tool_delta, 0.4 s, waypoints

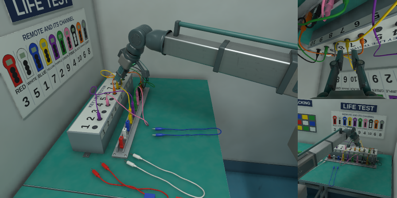R -138 375 789, -46 83 32, -58 0 -82, 21. Base. Camera 538, -2 53 85, 100 4 0

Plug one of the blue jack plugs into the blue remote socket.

R531513425526536553500 B500500500
